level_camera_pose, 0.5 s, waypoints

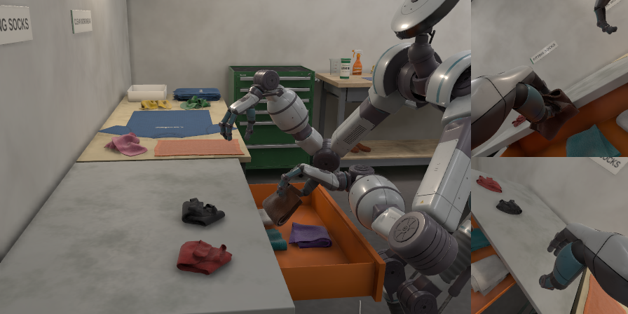R 13 440 1673, -12 99 -8, -83 -14 -53, 65, tips 21 15 153, 30 101 154, 6 101 155. L 166 550 1345, -78 62 -10, 62 78 7, 8, tips 22 -45 152, 29 -74 154, 6 -75 154. Base. Camera 1394, 0 30 95, 100 -1 0
R503610668488599492417486447065t500500500i500500500m500500500 L541637586422562490562578507008t500500500i500500500m500500500 B500500500

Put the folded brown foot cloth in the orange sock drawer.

R503610668488599493417486447065i500499500m500499500 L546646544428569490568573509000t500493498i500507498m500502499
